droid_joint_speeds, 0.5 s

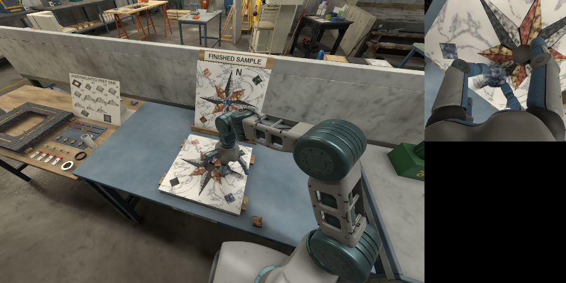R joints 34 -91 27 92 0 62 53, 425 258 81, 0 -1 -100, 100 7 -1, 44, tips 0 -32 157, 98 0 156, 0 31 157, -97 0 156. Torso joints 562. Base. Camera 16 188 693, 65 21 -73, 30 -95 0

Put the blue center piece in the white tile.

[-0.30, 0.20, 0.34, -0.46, 0.02, 0.11, 0.18, 0.82, 0.000, 0.000, 0.000, 0.000, 0.000, 0.000, 0.000, 0.000, 0.000, 0.000, 0.000, 0.000, 0.000, 0.000, 0.000, 0.000]
